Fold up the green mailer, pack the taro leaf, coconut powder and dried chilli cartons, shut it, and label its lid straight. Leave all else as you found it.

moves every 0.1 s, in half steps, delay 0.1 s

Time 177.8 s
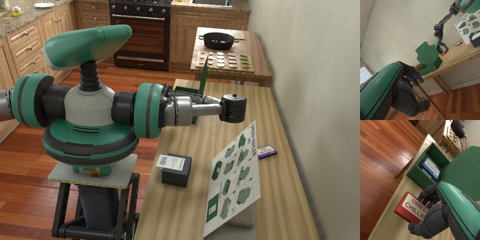C535 R498707548508599492520506598049t516513624i521577626m504577625r488577622l473574609e556644476 L346696529561577521428564475039t515480624i521426625m504426625r487426621l473423610e306645440

R529466590503502500500
R529466590e486488541
R529472590503500500500e485490540
R530482591506500500500e482494540
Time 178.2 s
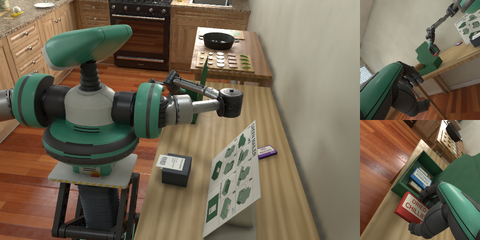C535 R504700567508599493520505598049t515513624i520577625m505577625r488577622l473574609e553642485 L346696530561577521428564475039t515480624i521426625m504426625r487426621l473423610e306645440

R530494591
R530510591503502500500
R530520591503502500500
R529528590
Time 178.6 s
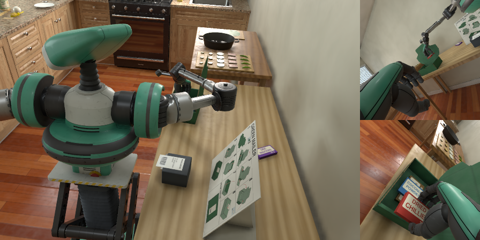C535 R510700587508600495521504598049t515513624i520577625m505577625r488577622l473574609e547643495 L346696530561577521428564475039t515480624i521426625m504426625r487426621l473423610e306644440

R529532590506500500500
R530534588e458512553
R528532581504502498500
R517520551504502498500
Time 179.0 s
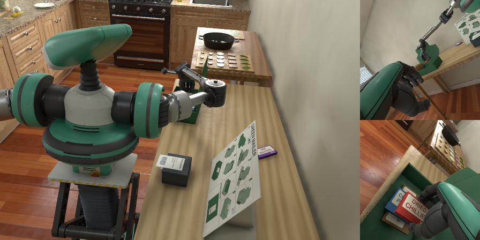C535 R516706604508600496521502598049t515513624i520577625m505577625r488577622l473574609e540645504 L346696530561577521428564475039t515480624i521426625m504426625r487426621l473423610e306645440

hold
hold
hold
hold
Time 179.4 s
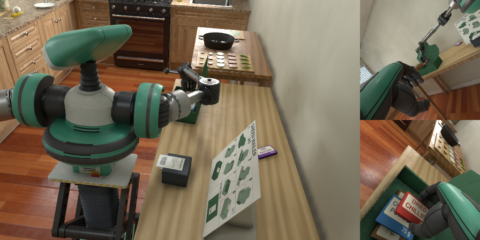C535 R518709611508600498522500598049t515513624i520577625m505577625r488577622l473574609e536647508 L346696530561577521428564475039t515480624i521426625m504426625r487426621l473423610e306645440

hold
R499500502
R499500502
hold
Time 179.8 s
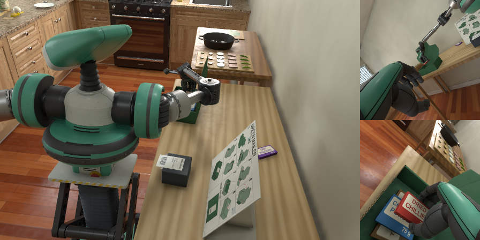C535 R518709611509600498522500598049t515513624i520577625m505577625r488577622l473574609e536647508 L346696530561577521428564475039t515480624i521426625m504426625r487426621l473423610e306645440

R500500500
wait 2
R503532500
R504562501
R503570500
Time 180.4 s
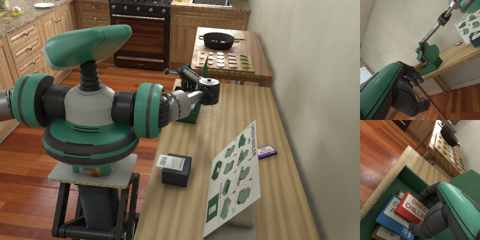C535 R518711611509600498522500598049t515513624i520577625m505577625r488577622l473574609e536648508 L346696530561577521428564475039t515480624i521426625m504426625r487426621l473423610e306645440

R500556500
R500542500
R500530500
R501516498
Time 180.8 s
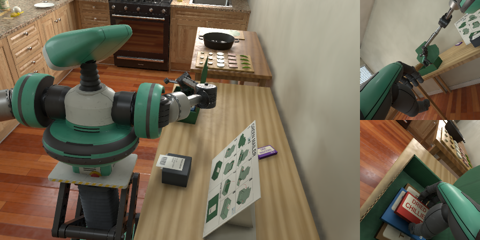C535 R519725611509600498522500598049t515513624i520577625m505577625r488577622l473574609e533654509 L346696530561577521428564475039t515480624i521426625m504426625r487426621l473423610e306645440

Ri500491499m500496499r500497499
hold
R500506500
hold
R501504498
R501502498t501513499i500493500m500497500r500499500
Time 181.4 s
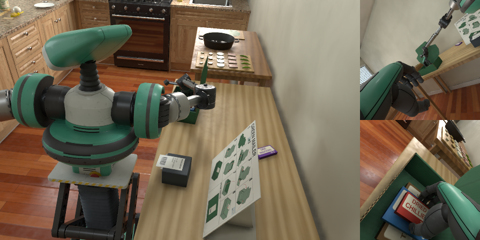C535 R519725611509600498522500598050t515513624i520577626m504578625r487577621l473574609e533654509 L346696529561577521428564475039t515480624i521426625m504426625r487426621l473423610e306645440

Rt500504500i500498500m500499500
Rt500499500i500501500m500501500r500501500l500501500
Rt500499500m500501500r500501500l500502500
Rt500498500i500502500m500502500r500502500l500503500
Rt500498500i500502500m500502500r500503500l500503500
Rt500495500i500507500m500506500r500507500l500507500
Rt500493500i500512500m500509500r500510500l500514500
Rt500495500i500513500
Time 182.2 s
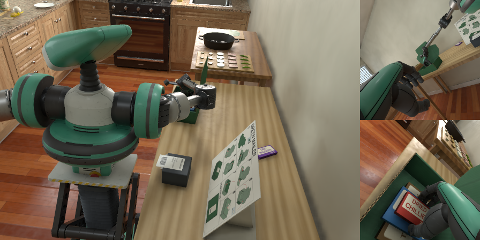C535 R519725611509600498522500598059t515508624i520581625m504582625r487583621l472581609e533654509 L346696529561577521428564475039t515480624i521426625m504426625r487426621l473423610e306645440

Ri501511499
Ri501501500
Ri500497500
Rt500501500
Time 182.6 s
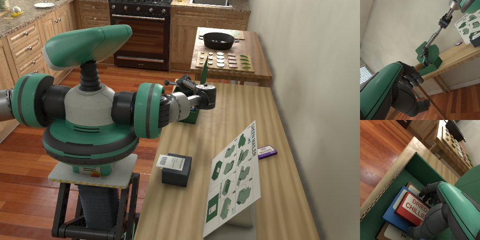C535 R519726611509600498522500598072t515504624i521593625m504588625r487589621l473590609e533654509 L346696530561577521428564475039t515480624i521426625m504426625r487426621l473423610e306645440

R500498500
Ri500499500
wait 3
R501498498
hold
R500498500
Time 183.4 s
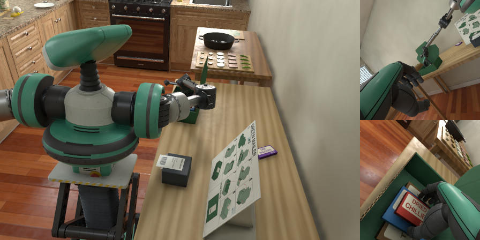C535 R519726611509600498522500598069t515505624i521589625m504588625r487589621l473590609e533654509 L346696530561577521428564475039t515480624i521426625m504426625r487426621l473423610e306645440

hold
hold
R500456500e510476498 L517490530490488497500
R498412499502500501500t500503500i500497500m500497500r500497500l500498500e518458494 L532482561478478492500
R495396496502500507500t500508500i500491500m500492500r500491500l500493500 L540478573474474491500
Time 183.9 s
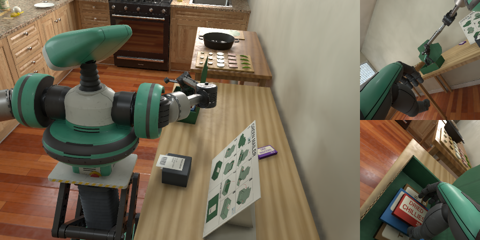C535 R519716611508600499522499598068t515505624i521588625m504588625r487589621l473589609e535649508 L349695536561577520432564464039t515480624i521426625m504426625r487426621l473423610e305645443

R488400492503502515500t500512500i500488500m500488500r500488500l500490500 L540478573474472491500
R482408490505504525500t500511500i500488500m500488500r500489500 L540478573474472491500e493508536
R478414486508504531500t500503500i500498500m500499500r500495500 L540478573474472491500e493512539
R475420486510504535500t501516497i500492499m500497499r500497500l499497500 L539478575474472491500e494510542
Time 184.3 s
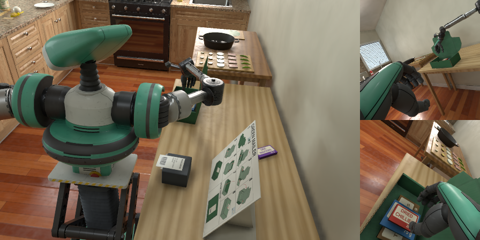C535 R514696609492600503524499597044t515517624i521576625m504576625r487576621l473579609e541644503 L358690552563576517446558439039t515480624i521426625m504426625r487426621l473423610e303647452

R475420486510504535500t500502500i500498500m500498500 L539478575474470491500e493498549
R475420486510504535500t500504500i500497500m500498500 L539478575474470491500
R475422486510504535500t501514497i500491498m500494499l500499500 L539480572472472492500
R473422488509504536500t500498500i500501500m500499500 L537478574472472492500
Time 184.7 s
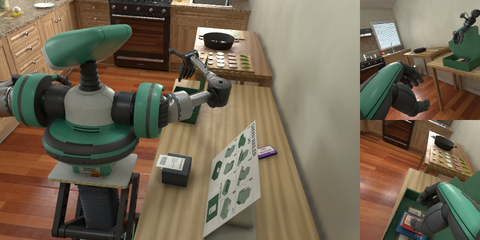C535 R508679607467594512528498596034t516524624i521572625m504574625r487575621l472577609e545642497 L366686567564575514464546419039t515480624i521426625m504426625r487426621l473423610e302644464

R472422487509504536500 L539478575474472491500
R473422485510504535500t499490502e514488480 L539478575475470492500
R473422485508504533500 L539478575475470492500
R473422485510504535500 L539478575474470491500
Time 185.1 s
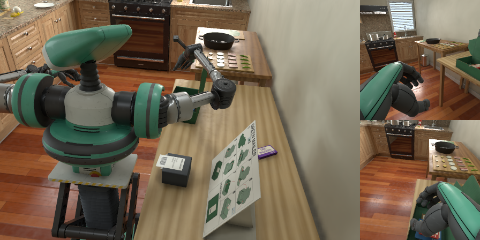C535 R501662604445581519532499595039t515520624i521574625m504574625r487575621l472576609e548640493 L375682583566574513484531406039t515480624i521426625m504426625r487426621l473423610e303641479

R475428486510504532500 L539478575474470491500
R485458493504502519500 L539478575475472492500
R494486498 L538478576475470492500
R499498502500500503500 L538476576474470491500
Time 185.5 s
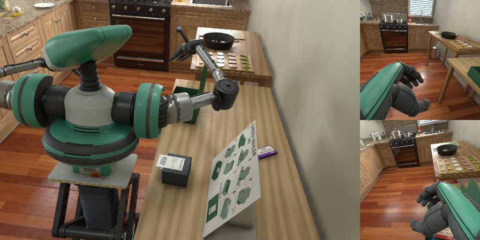C535 R497651603434571524534500594039t515520625i521574625m504574625r487575621l472576609e550639491 L383677599568572512505512401039t515480624i521426625m504426625r487426621l473423610e309638496

L534478571475472492500
L521486544485482496500
hold
L499498502
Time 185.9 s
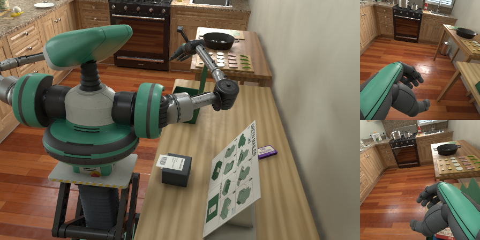C535 R497651603433571524534500594039t515520625i521574625m504574625r487575621l472576609e550639491 L388675609570571513518500402039t515480624i521426625m504426625r487426621l473423610e314636505

L498498499
hold
hold
hold
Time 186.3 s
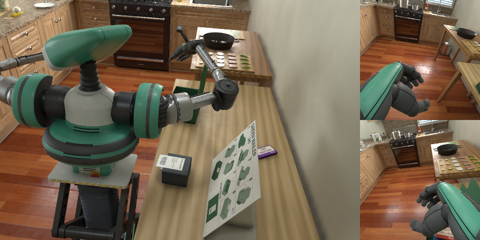C535 R497651603433571524534500594039t515520625i521574625m504574625r487575621l472576609e550640491 L388674609569571513519500402039t515480624i521426625m504426625r487426621l473423610e314636505

R500500500
R500500500
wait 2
B501502499
B502507494
B504514488
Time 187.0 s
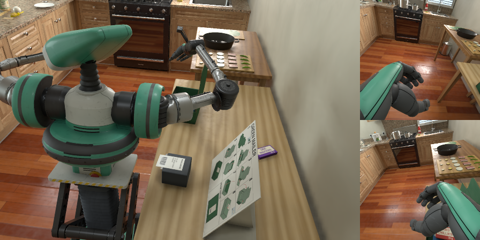C535 R497651603433570524534500594039t515520625i521574625m504574625r487575621l472576609e549640490 L388674609569571513518500402039t515480624i521426625m504426625r487426621l473423610e313636507

B507521481
B510528475
B513535469
B515542463
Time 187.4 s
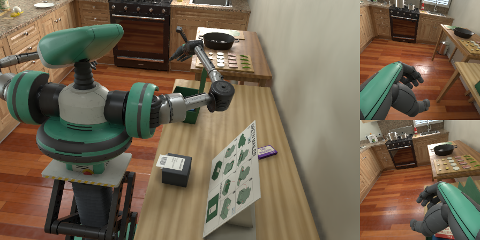C535 R497651603435570528539500592039t515520625i521574625m504574625r487575621l472576609e543640488 L389674614570571510513500401039t515480624i521426625m504426625r487426621l473423610e309636515

B517547458
B519552454
B521556450
B523560446
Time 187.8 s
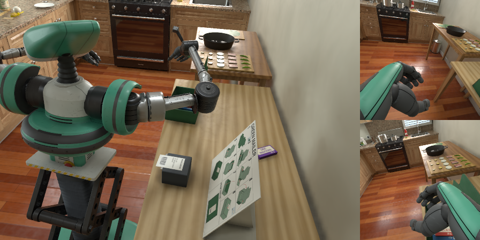C535 R496651603438570535550500587039t515520625i521574625m504574625r487575621l472576609e528640483 L390674627571571501501500400039t515480624i521426625m504426625r487426621l473423610e299636539

B524562443
B525565442
B526566440
B526567439
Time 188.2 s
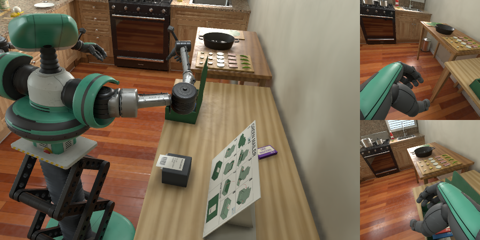C535 R495651603446570546565500576039t515520625i521574625m504574625r487575621l472576609e501640479 L395674647570571488482500402039t515480624i521426625m504426625r487426621l473423610e289636582

B526567440
B525567441
B525565442
B524562444
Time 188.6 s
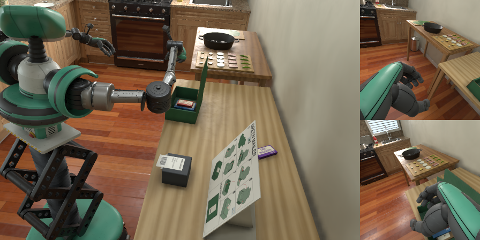C535 R494651603456571555578500563039t515520625i521574625m504574625r487575621l472576609e477640480 L404674665566571475465500406039t515480624i521426625m504426625r487426621l473423610e287636620

B523558447
B521555451
B518550455
B516545460
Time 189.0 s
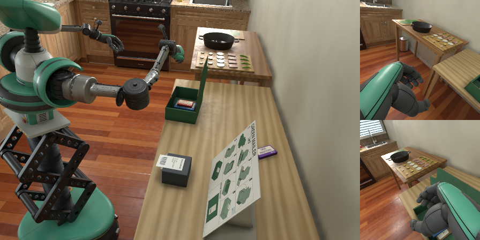C535 R493652604465571561587500550039t515520625i521574625m504574625r487575621l472576609e459640484 L414674679561571465450500413039t515480624i521426625m504426625r487426621l473423610e292636651

B514539465
B512533470
B509526476
B507520483
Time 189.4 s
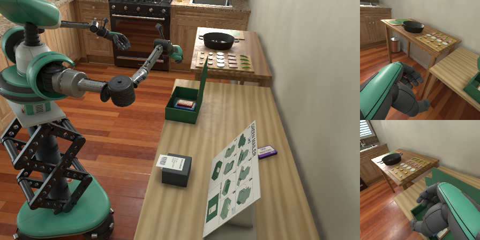C535 R493651604471571565591500541039t515520625i521574625m504574625r487575621l472576609e448640488 L422674686558571459442500419039t515480624i521426625m504426625r487426621l473423610e297636670

B504512490
B502505495
B502503495
B506507489
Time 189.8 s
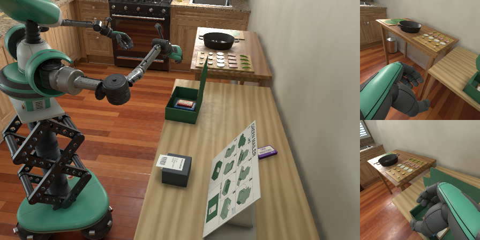C535 R493651604473571565592500538039t515520625i521574625m504574625r487575621l472576609e445640489 L424674688556571457440500420039t515480624i521426625m504426625r487426621l473423610e298636674

B511513481
B517518473
R499502510 B522523466
B526527459
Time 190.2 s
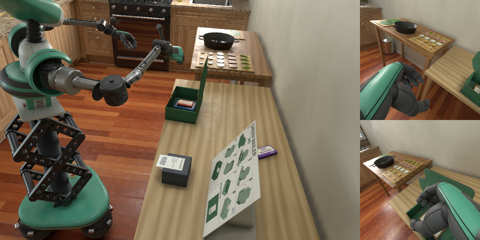C535 R496651601477570567594500533039t515520625i521574625m504574625r487575621l472576609e442640490 L432674689554571455436500423039t515480624i521426625m504426625r487426621l473423610e305636682

B529530452
B533533446
B536536442
B539538439
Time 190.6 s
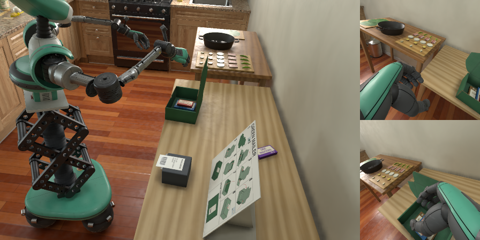C535 R504651596486570570598500520039t515520625i521574625m504574625r487575621l472576609e435640493 L453674692547571448426500433039t515480624i521426625m504426625r487426621l473423610e326636702

B541540436
B542541433
B542541432
B542541433
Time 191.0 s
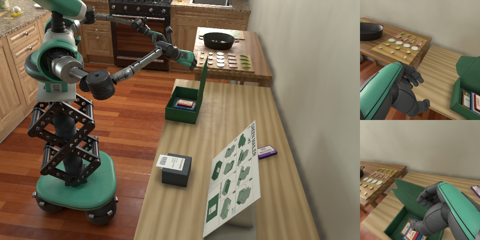C535 R515651586501571571600500498039t515520625i521574625m504574625r487575621l472576609e425640501 L486674691535571438413500451039t515480624i521426625m504426625r487426621l473423610e369636730

B542541434
B540540436
B538538439
B535536443
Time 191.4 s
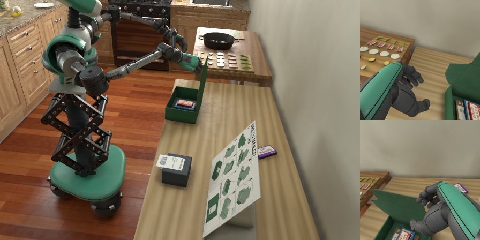C535 R523652575515571569598500478039t515520625i521574625m504574625r487575621l472576609e417640508 L515674683522571433405500469039t515480624i521426625m504426625r487426621l473423610e407636744

B533533448
B529529453
B525525460
B520521467
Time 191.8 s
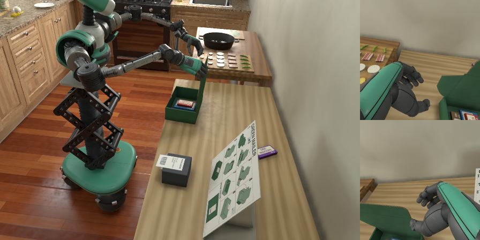C535 R528652565525571566593500464039t515520625i521574625m504574625r487575621l472576609e413640515 L536675673511571430401500484039t515480624i521426625m504426625r487426621l473423610e437636750

B515517474
B511512482
B506506490
hold
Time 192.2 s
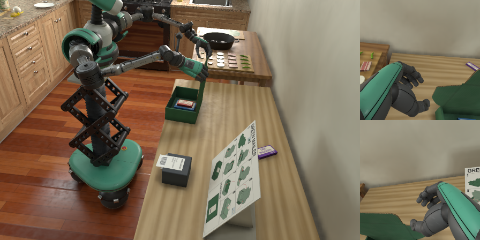C535 R529652560530571564591500457039t515520625i521574625m504574625r487575621l472576609e412640518 L545674668507571430400500491039t515480624i521426625m504426625r487426621l473423610e449636751

hold
hold
hold
hold
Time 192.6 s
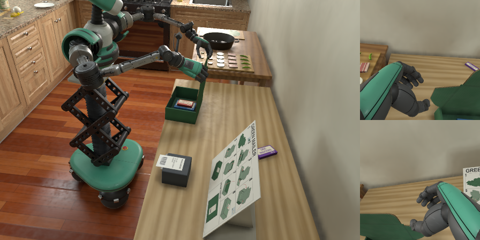C535 R528651559530570564590500457039t515520625i521574625m504574625r487575621l472576609e412640518 L544674667507571430400500491039t515480624i521426625m504426625r487426621l473423610e449636751

hold
hold
hold
hold
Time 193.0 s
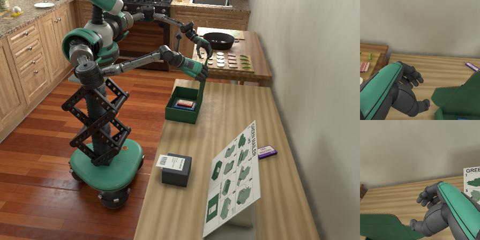C535 R529652559530571564590500457039t515520625i521574625m504574625r487575621l472576609e412640518 L545674667507571430400500491039t515480624i521426625m504426625r487426621l473423610e449636751

Le499512502
Le497528503
Le499534502
Le500534500
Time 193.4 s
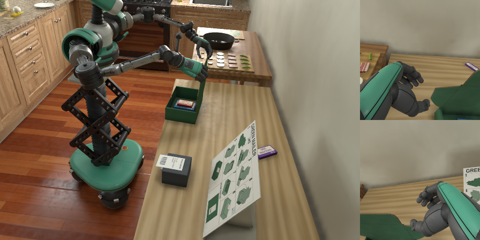C535 R529651559530571564590500457039t515520625i521574625m504574625r487575621l472576609e412639518 L545674667507571430400500491039t515480624i521426625m504426625r487426621l473423610e449638751

Le501532498
Le500536497
Le501534496
Le500536494
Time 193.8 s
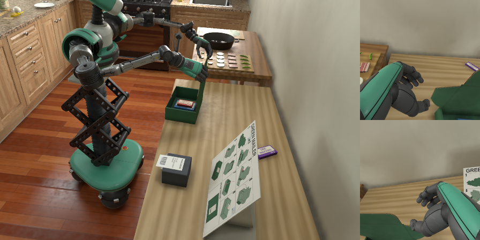C535 R529651559530571564590500457039t515520625i521574625m504574625r487575621l472576609e412639518 L545674667506571430400500491039t515480624i521426625m504426625r487426621l473423610e449647750

Le501540493
Le499540492
Le502542488
Le502544486
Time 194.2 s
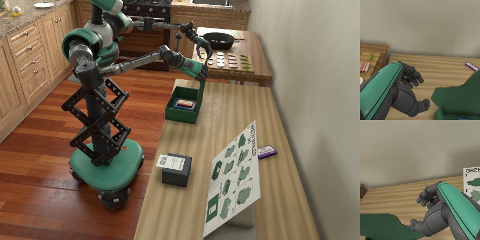C535 R529652559530571564590500457039t515520625i521574625m504574625r487575621l472576609e412640518 L545674667506571429400500491039t515480624i521426625m504426625r487426621l473423610e449656749

Le501548483
Le501550477
L498498499e502552473
L500498500e502546473
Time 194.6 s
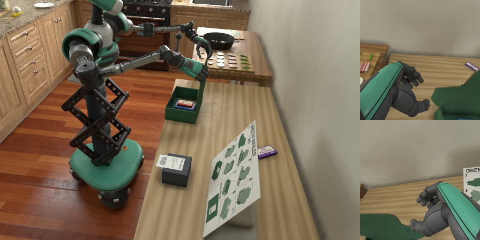C535 R529651559530571564590500457039t515520625i521574625m504574625r487575621l472576609e412639518 L545674667506571429400500491039t515480624i521426625m504426625r487426621l473423610e449667744

Le501528483
hold
hold
hold
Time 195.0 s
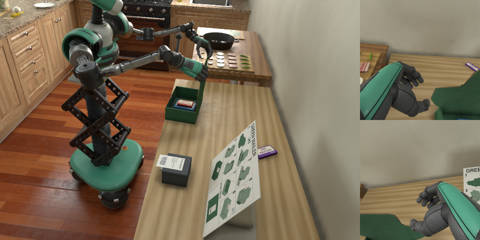C535 R529652559530571564590500457039t515520625i521574625m504574625r487575621l472576609e412640518 L545674667507571429400500491039t515480624i521426625m504426625r487426621l473423610e449670742

hold
Re507524504
Re510540506
Re513544509
Re512542510
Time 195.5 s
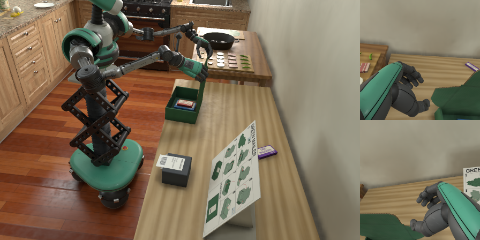C535 R529651559530571564590500457039t515520625i521574625m504574625r487575621l472576609e414646519 L545674667507571429400500491039t515480624i521426625m504426625r487426621l473423610e449670742

Re515544513
Re515546516
R500500500e517548520
Re519548524
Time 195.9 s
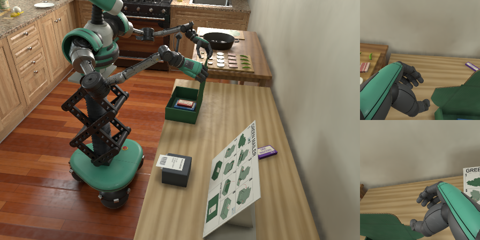C535 R529651559530571564590500457039t515520625i521574625m504574625r487575621l472576609e416653521 L545674667507571429400500491039t515480624i521426625m504426625r487426621l473423610e449670742

Re524550528
R500500500e524550533
R500500500e526548538
R498500499e526544540
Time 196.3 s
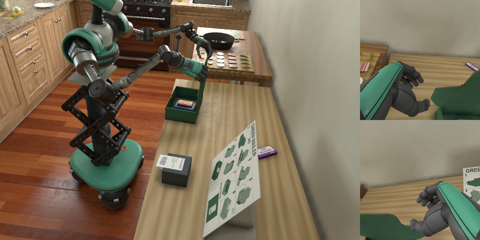C535 R529651559530570564590500457039t515520625i521574625m504574625r487575621l472576609e422666529 L545674667507571429400500491039t515480624i521426625m504426625r487426621l473423610e449670742

Re516530527
hold
hold
R491542489500502500500 L511500475500506500500
